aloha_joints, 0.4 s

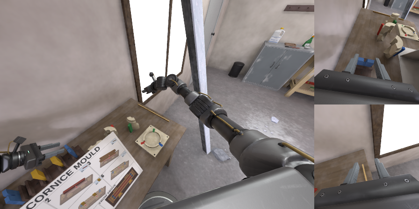R joints 64 11 -43 49 -44 -26 -130, 816 -86 183, 64 44 -62, 57 -82 0, 46. L joints 77 84 -110 104 -14 17 -118, 483 435 128, 51 -59 -63, -76 -65 0, 46. Torso joints 832. Base. Camera 132 -19 681, 70 -16 -70, -23 -97 0
[1.338, 1.459, -1.913, 1.815, -0.246, 0.305, -2.057, 0.42, 1.116, 0.187, -0.748, 0.859, -0.767, -0.460, -2.264, 0.42, 0.832, 0.000, 0.000, 0.000]

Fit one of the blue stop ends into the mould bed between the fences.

[1.319, 1.441, -1.919, 1.803, -0.219, 0.296, -2.057, 0.42, 1.116, 0.186, -0.748, 0.857, -0.766, -0.458, -2.264, 0.42, 0.832, 0.000, 0.000, 0.000]
